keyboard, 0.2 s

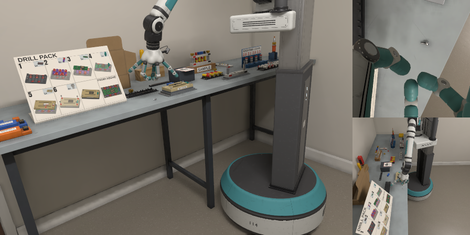R -136 257 1271, -15 97 21, -11 19 -98, 16, tips 0 -16 132, 112 -36 130, 9 12 132, -10 13 133, -113 -37 129. Base. Camera 1183, -3 34 94, 100 8 0

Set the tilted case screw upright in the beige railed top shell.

> f8 k2 e5 l1
